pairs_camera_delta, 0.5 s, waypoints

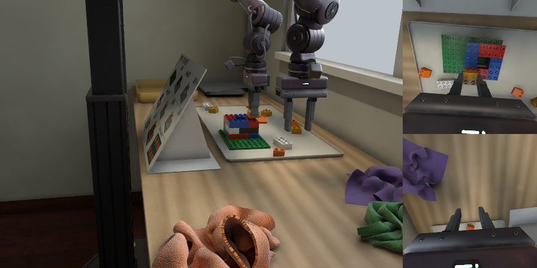R 234 -20 958, -1 96 29, -99 3 -14, 40. L 165 -76 1256, -1 96 29, -13 -29 95, 30. Base. Camera 394, 1 -96 -29

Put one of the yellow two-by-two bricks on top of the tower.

R: position x=+0 y=+0 z=+0 rotation rx=+0.0 ry=+0.0 rz=+0.1 | L: position x=+1 y=+7 z=+2 rotation rx=-0.2 ry=-0.7 rz=-0.4 grip=-30
